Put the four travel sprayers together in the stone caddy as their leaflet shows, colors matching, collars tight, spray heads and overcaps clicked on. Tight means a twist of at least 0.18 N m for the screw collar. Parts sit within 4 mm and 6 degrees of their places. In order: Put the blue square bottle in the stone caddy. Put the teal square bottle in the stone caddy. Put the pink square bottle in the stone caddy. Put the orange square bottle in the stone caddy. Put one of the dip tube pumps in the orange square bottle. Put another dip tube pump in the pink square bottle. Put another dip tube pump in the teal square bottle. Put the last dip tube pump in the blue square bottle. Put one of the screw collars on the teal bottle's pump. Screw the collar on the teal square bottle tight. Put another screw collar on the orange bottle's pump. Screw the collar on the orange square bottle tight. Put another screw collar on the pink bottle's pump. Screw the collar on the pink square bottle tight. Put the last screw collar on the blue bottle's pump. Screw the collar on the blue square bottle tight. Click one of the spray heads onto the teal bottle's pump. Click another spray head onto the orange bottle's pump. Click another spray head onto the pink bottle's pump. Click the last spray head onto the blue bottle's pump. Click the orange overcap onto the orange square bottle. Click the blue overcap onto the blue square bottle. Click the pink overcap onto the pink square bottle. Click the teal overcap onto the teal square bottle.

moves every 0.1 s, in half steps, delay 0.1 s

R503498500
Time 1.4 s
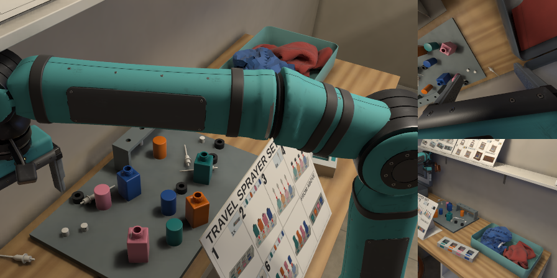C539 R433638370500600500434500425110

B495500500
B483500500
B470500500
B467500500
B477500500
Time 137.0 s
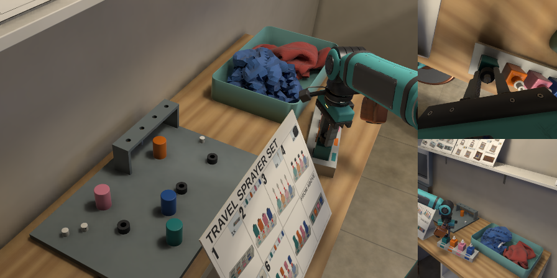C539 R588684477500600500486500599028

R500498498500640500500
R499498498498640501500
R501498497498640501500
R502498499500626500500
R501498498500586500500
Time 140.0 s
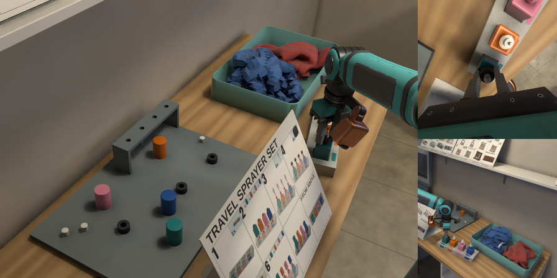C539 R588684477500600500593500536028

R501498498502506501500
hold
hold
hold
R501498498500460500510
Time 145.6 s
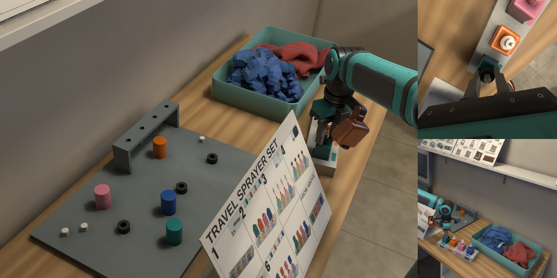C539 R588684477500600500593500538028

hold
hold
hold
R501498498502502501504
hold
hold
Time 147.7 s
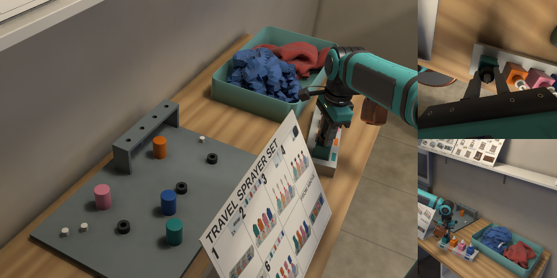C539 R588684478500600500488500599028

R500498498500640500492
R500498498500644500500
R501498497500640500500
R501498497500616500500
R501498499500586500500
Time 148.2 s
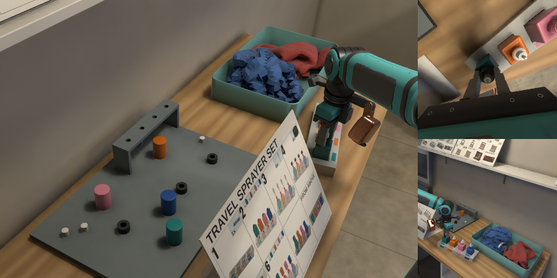C539 R588684477500600500576500566028

R501498498500556500500
R501498498500538500500
R501498498500526500500
R501496498500520500500
hold
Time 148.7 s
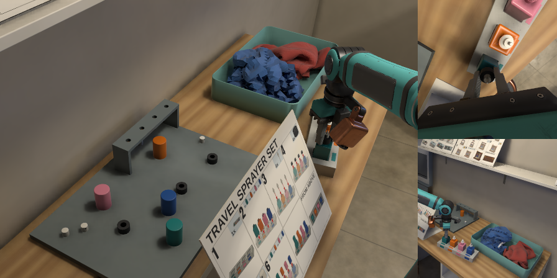C539 R588684477500600500594500535028

hold
R501498498500502500504
hold
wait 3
R501498498502502501512
hold
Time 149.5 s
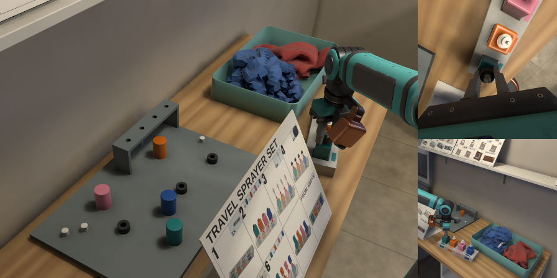C539 R588684478500600499595500531028

hold
R501496498500500500500
R501482498
R501458498
R497422497500494500500
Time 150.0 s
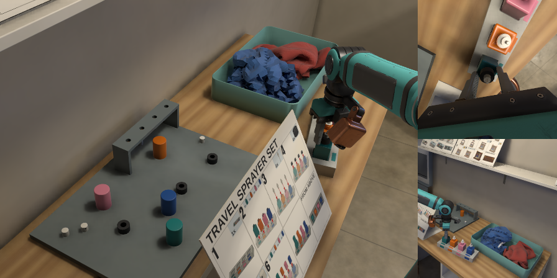C539 R588684478500600500595500531040

R492388493500488500500
R477366488500480500500
R456358480500474500500
R425372471500468500500
R395400461500464500500
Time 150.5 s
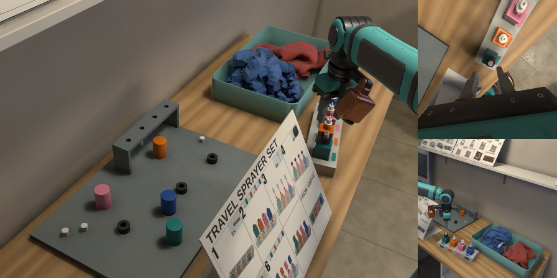C539 R585662476500600500592500540040

R370434452500462500500
R355464448500458500500
R349486443500456500500
R347496443500454503500
R346498442500454503503
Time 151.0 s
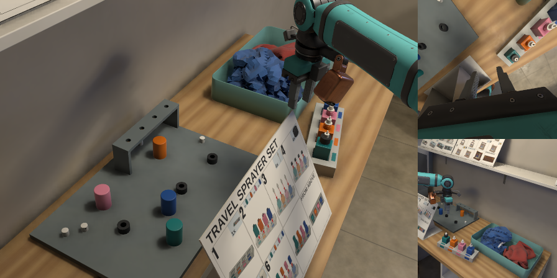C539 R559648468501600500578499563040

R346498442500452503500
R346500445499452501500
R345502444498452501500
R347512444498454501500
R350526445499454503500
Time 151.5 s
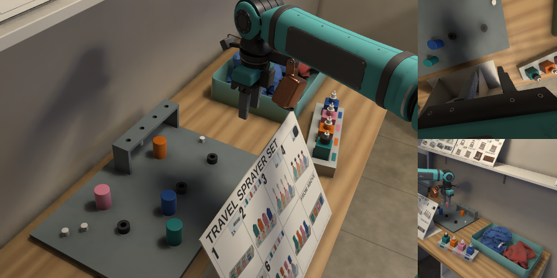C539 R527648457501600500552499585043

R364554448499456503500
R384588456499456503500
R410620465499460503500
R436642476501462502500
R456646482500466502500
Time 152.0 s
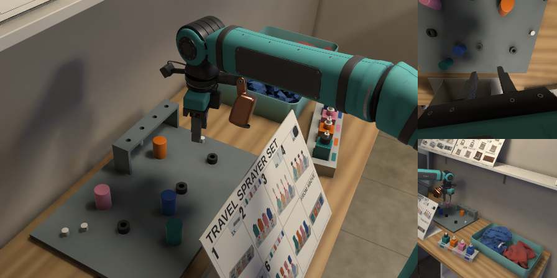C539 R501661447501600500523500597043

R469638485500472502500
R476616489500478500500
R481590490500486500500
R488558493500492500500
R494530496
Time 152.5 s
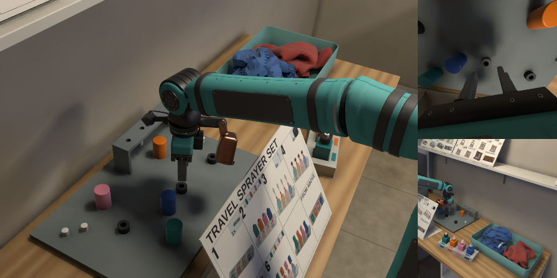C539 R493688444500600500504500600043

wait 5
R502498500
hold
R504498500
hold
R502498500
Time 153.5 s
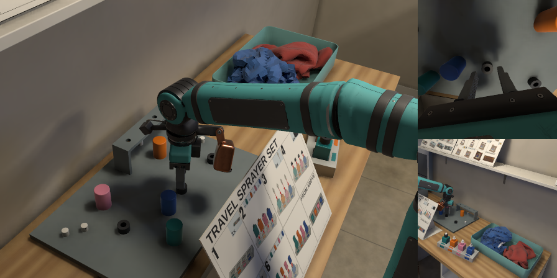C539 R492692444500600500503500600043

hold
hold
R502514500
R504530498
R504540500
R502536500
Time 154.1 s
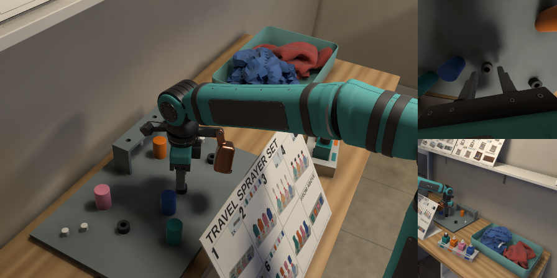C539 R492694444500600500503500600043

R502528500
R502522498
R502514498
R502508498
hold
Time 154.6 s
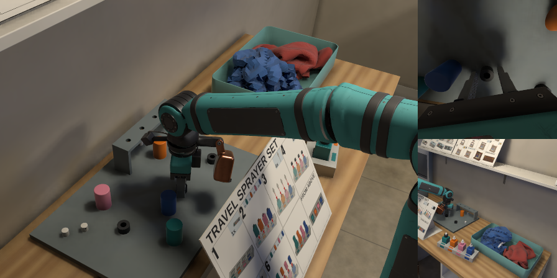C539 R493701444500600500503500600043

R500500500
R500498500500498500479
hold
hold
hold
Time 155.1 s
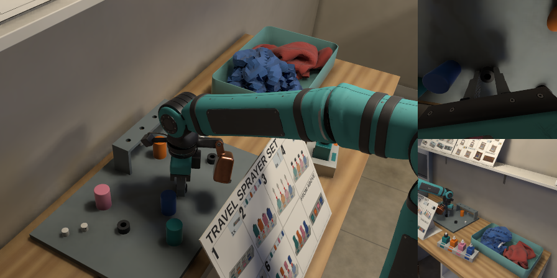C539 R493701444500600500502500600028

R502498498500500500493
R502498498500500500504
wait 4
R506474502500498502500
R516452508500494502500
R548434523500488500500
R580432538500480500500
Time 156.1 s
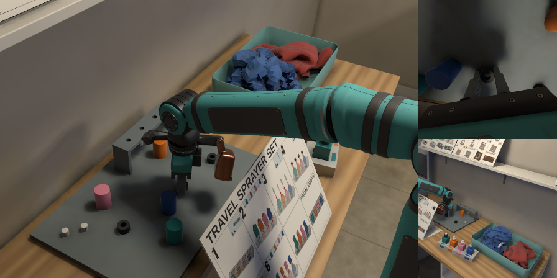C539 R493698445500600500501500600027

R609442552500470500500
R625452560500464500500
R633460564502458498500
R634464567502456498500
R635464566502452498500
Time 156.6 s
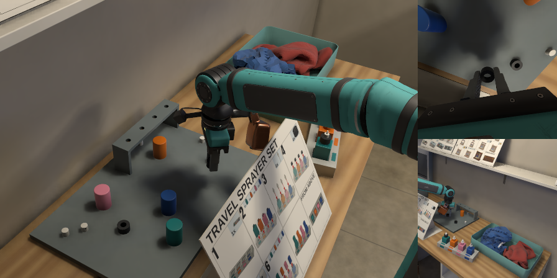C539 R514687455499600499480500598027

R633464565501450498500
R635464563501448498500
R634464564501448498500
R634464563503448499500
R634464565504450498500
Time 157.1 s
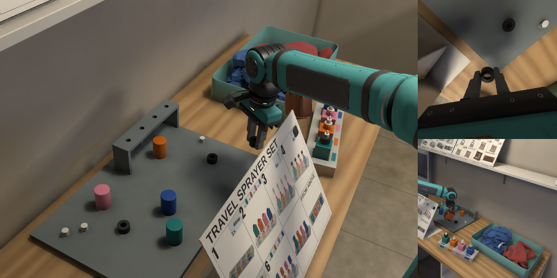C539 R541680469499600499447500584027

R635464564502450497500
R635466565503452497500
R634466567501454499500
R633466565502458499500
R626466560502464499500
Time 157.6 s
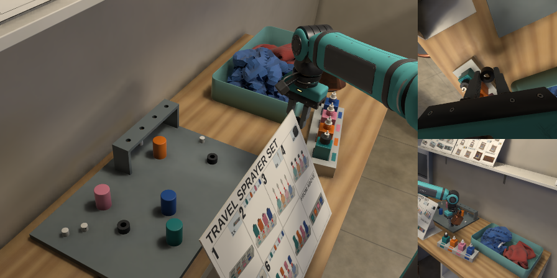C539 R569672482499600500420499561027

R613468554501472497500
R590474542501480497500
R567482532501486497500
R540488518
hold
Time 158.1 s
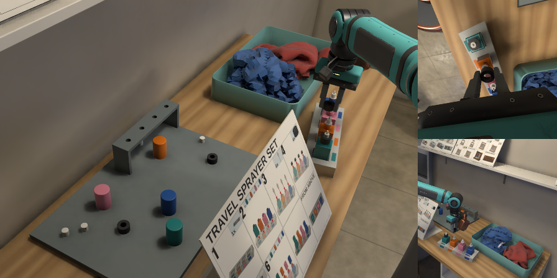C539 R591667493500600500410500544027

hold
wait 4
R498498496
hold
hold
hold
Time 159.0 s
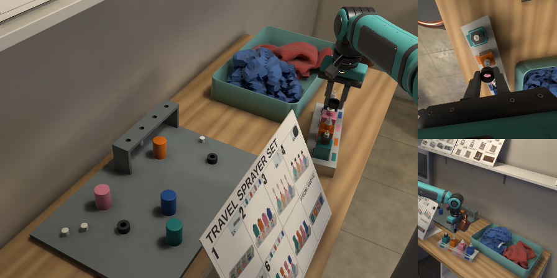C539 R593666494500600500409500542027

R499518498
R499538498
R501554497
R501556497
R500546496
